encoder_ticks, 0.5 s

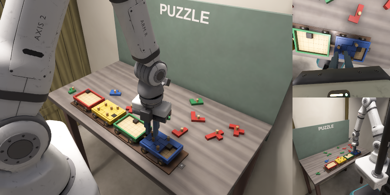R joints -6 25 139 0 17 -24, 399 34 81, 0 0 -100, 49 -87 0, 16. Torso joints 434. Base. Camera 115 -399 589, 43 69 -58, 84 -55 -3
1982,2329,3628,2049,2237,1779,16,434,0,0,2048

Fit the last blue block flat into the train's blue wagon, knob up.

1782,2352,3545,2044,2297,1967,25,434,0,0,2048
